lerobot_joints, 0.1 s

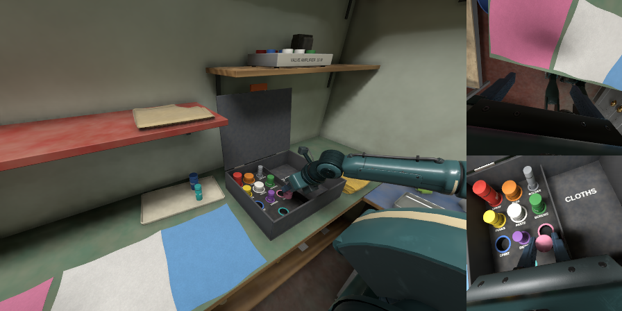R joints 76 104 -92 121 66 -44 -147, 394 -483 84, 56 -7 -82, -11 -99 0, 30. L joints 110 70 -91 129 -73 100 -120, 330 269 210, 0 0 -100, 0 -100 0, 110. Torso joints 367. Base. Head -33 30. Camera 105 -49 498, 73 -47 -50, -55 -84 0
{"right_j1.pos": 76.0, "right_j2.pos": 104.4, "right_j3.pos": -91.6, "right_j4.pos": 120.7, "right_j5.pos": 66.3, "right_j6.pos": -44.5, "right_j7.pos": -146.7, "right_grip.pos": 27, "left_j1.pos": 110.1, "left_j2.pos": 70.4, "left_j3.pos": -90.9, "left_j4.pos": 128.9, "left_j5.pos": -73.3, "left_j6.pos": 99.7, "left_j7.pos": -120.1, "left_grip.pos": 100, "t1.pos": 366.8, "forward.pos": 0.0, "left.pos": 0.0, "turn_left.pos": 0.0, "pan.pos": -33.1, "tilt.pos": 30.0}

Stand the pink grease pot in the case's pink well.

{"right_j1.pos": 75.9, "right_j2.pos": 103.5, "right_j3.pos": -91.4, "right_j4.pos": 119.9, "right_j5.pos": 66.3, "right_j6.pos": -44.5, "right_j7.pos": -146.6, "right_grip.pos": 22, "left_j1.pos": 110.1, "left_j2.pos": 70.4, "left_j3.pos": -90.9, "left_j4.pos": 128.9, "left_j5.pos": -73.3, "left_j6.pos": 99.7, "left_j7.pos": -120.1, "left_grip.pos": 100, "t1.pos": 366.8, "forward.pos": 0.0, "left.pos": 0.0, "turn_left.pos": 0.0, "pan.pos": -33.0, "tilt.pos": 30.2}
